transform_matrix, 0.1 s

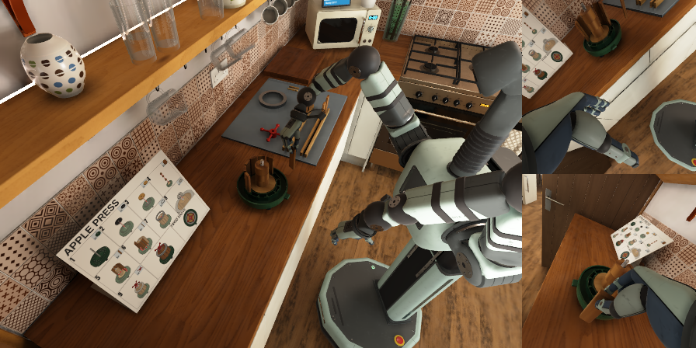R 427 -328 173, -14 31 -94, 89 45 2, 1, tips 13 29 105, 14 47 106, 6 38 52, -9 36 47. L 304 54 161, -40 5 -92, -80 47 37, 81, tips 13 10 103, 18 -89 104, 3 -89 105, -11 -90 102. Base. Camera 609 457 941, -5 -66 -75, -100 9 -1
right matrix: -0.434 0.891 -0.137 0.427 0.834 0.454 0.312 -0.328 0.340 0.022 -0.940 0.173; gripper: 0.001; thumb: 0.013 0.029 0.105; index: 0.014 0.047 0.106; middle: 0.006 0.038 0.052; ring: -0.009 0.036 0.047
left matrix: -0.450 -0.801 -0.396 0.304 -0.882 0.469 0.054 0.054 0.142 0.373 -0.917 0.161; gripper: 0.081; thumb: 0.013 0.010 0.103; index: 0.018 -0.089 0.104; middle: 0.003 -0.089 0.105; ring: -0.011 -0.090 0.102
base: 0.000 0.000 0.000

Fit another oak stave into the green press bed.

right matrix: -0.561 0.808 -0.176 0.456 0.756 0.588 0.288 -0.278 0.336 0.028 -0.941 0.175; gripper: 0.000; thumb: 0.014 0.040 0.102; index: 0.015 0.037 0.102
left matrix: -0.450 -0.801 -0.395 0.303 -0.882 0.469 0.053 0.054 0.143 0.372 -0.917 0.161
